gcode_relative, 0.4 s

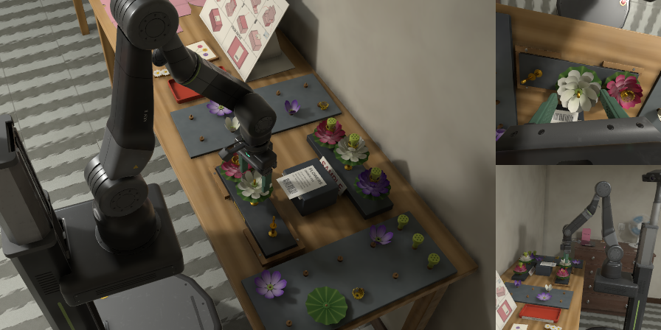R 401 -7 934, 0 0 -100, -34 94 0, 75. Base. Camera 65 -868 2060, 23 61 -76, 94 -34 0

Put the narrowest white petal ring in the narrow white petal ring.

G91 G1 X4.8 Y45.3 Z18.7 A0.0 B0.1 C-2.4 S63.1
